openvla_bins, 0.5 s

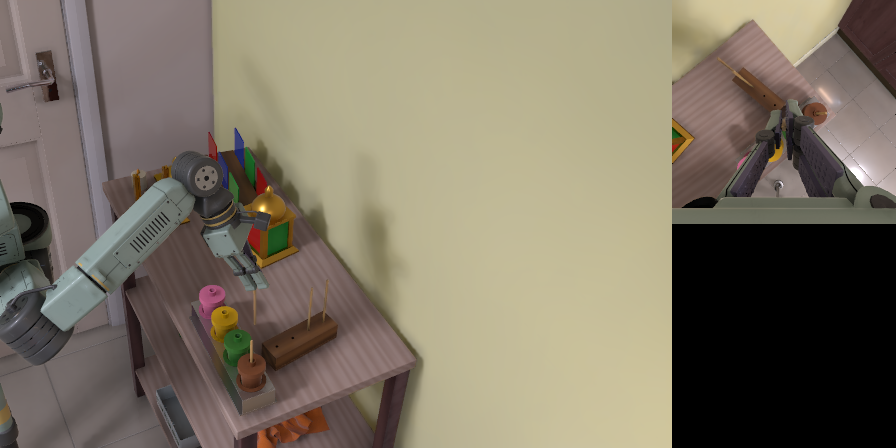R -148 102 1483, 35 76 54, -19 62 -76, 4. Base. Camera 1288, 8 -76 -64

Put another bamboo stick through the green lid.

106 137 120 128 127 129 0 128 128 128
